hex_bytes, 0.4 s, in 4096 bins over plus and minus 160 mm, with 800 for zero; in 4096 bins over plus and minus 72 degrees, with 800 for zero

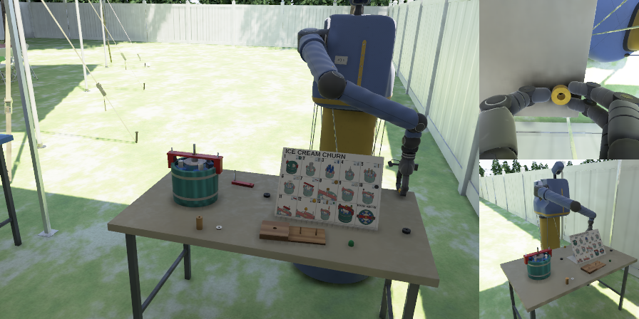R 795 813 1770, 0 100 3, 28 -3 96, 27, tips 0 -25 158, 15 24 160, -15 25 160. Base. Camera 822, 0 35 94, 100 -1 0

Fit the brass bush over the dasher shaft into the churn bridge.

800800800800800800E0E80080C8028007C58008007C8801800800800
